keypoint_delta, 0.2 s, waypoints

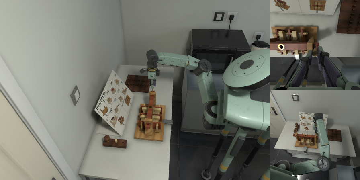R 61 985 1079, 0 100 0, 17 0 99, 15. Base. Camera 1227, -5 69 72, 100 7 0

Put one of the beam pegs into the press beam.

R500504500501501506498501493 B500500500
